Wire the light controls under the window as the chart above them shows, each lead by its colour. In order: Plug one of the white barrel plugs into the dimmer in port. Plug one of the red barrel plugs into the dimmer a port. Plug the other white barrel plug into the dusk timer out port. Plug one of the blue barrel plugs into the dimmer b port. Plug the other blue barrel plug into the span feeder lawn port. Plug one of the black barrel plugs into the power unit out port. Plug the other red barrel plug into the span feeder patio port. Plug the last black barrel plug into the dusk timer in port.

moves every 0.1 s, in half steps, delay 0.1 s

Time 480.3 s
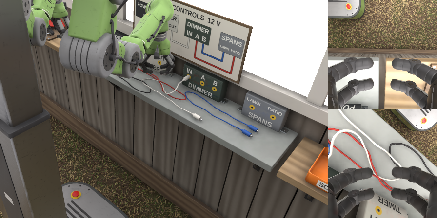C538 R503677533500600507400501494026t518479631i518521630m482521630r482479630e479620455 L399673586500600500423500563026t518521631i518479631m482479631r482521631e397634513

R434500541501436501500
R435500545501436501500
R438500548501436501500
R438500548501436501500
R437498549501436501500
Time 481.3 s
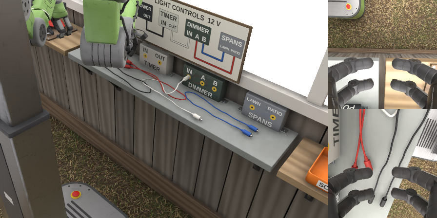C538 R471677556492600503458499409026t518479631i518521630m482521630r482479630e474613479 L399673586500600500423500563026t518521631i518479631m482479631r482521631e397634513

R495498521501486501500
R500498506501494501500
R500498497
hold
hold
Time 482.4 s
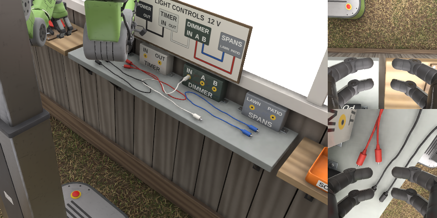C538 R468677563491600502476500403026t518479631i518521630m482521630r482479630e473610485 L399673586500600500423500563026t518521631i518479631m482479631r482521631e397634513

R513514490500512500500
R529532484500526500500
R542550477500538500500
R544554477501540499500
R533552482501530499500
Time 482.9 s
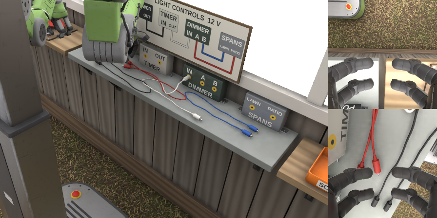C538 R472682562492600503464500407026t518479631i518521630m482521630r482479630e475614482 L399673586500600500423500563026t518521631i518479631m482479631r482521631e397634513

R517540489
R506524494500494500500
R503512494500478500500
R502504490501462499500
R502504484501452499500
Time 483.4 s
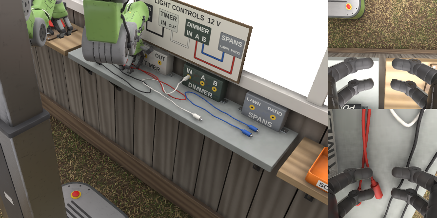C538 R478692559492600504455500411026t518479631i518521630m482521630r482480630e477618480 L399673586500600500423500563026t518521631i518479631m482479631r482521631e397634513

R500504486500454500500r500499502
R502504490499464501500r500498502
R500510497500478500500
R500516500r500497503
R499516499r500496504
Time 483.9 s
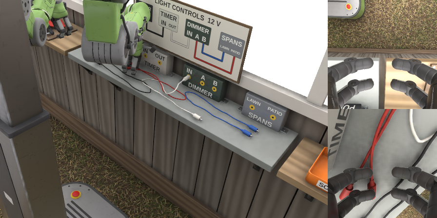C538 R479693557491600502485501401026t518479631i518521630m482521630r482481629e477617480 L399673586500600500423500563026t518521631i518479631m482479631r482521631e397634513

R499514496497500500500r500494506
Rr500492507
Rr500491508
R499510493r500490509
R496498490r500488509
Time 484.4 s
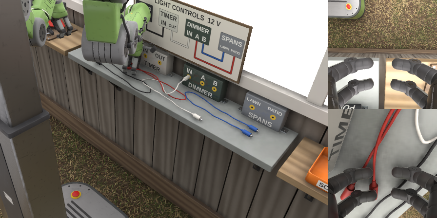C538 R479693558491600503487502401026t518479631i518521630m482521630r482484626e477617481 L399673586500600500423500563026t518521631i518479631m482479631r482521631e397634513

R492482488r500488509
R480464497497504500500r500489507
R473450509499508499500r500493504
R467442520499512499500r500503498
R464448523499514499500r500507495
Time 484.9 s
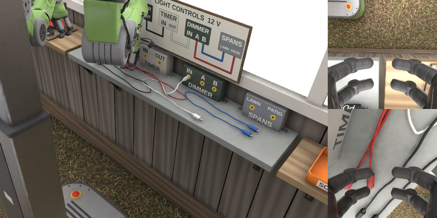C538 R475687558491600502484501401026t518479631i518521630m482521630r482471636e476616480 L399673586500600500423500563026t518521631i518479631m482479631r482521631e397634513

R467456523500512500500r500507495
R476470515500508500500
R489484505r500502499
R497494500
hold
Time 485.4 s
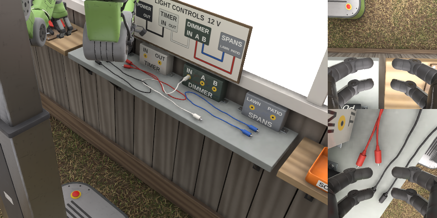C538 R469678563492600502476500403026t518479631i518521630m482521630r482478631e473612484 L399673586500600500423500563026t518521631i518479631m482479631r482521631e397634513

hold
R514514492500512500500
R527532485500526503500
R540550478500538503500e515522481 Le500502503
R543556478500540500500
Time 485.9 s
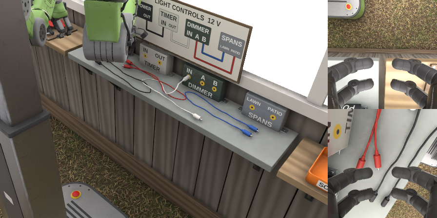C538 R471681562492600503468500405026t518479631i518521630m482521630r482479631e474613483 L399673586500600500423500563026t518521631i518479631m482479631r482521631e397634513

R533552482500530500500
R516540490
R506524494500494500500
R502512493501478499500
R502504490501462499500
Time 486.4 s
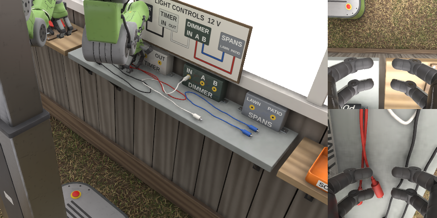C538 R478692559492600504449499414026t518479631i518521630m482521630r482479631e477618480 L399673586500600500423500563026t518521631i518479631m482479631r482521631e397634513

R502504484500450500500
R502502487500454500500
R502504490500464500500
R500506497500480500500
R500512500500492500500
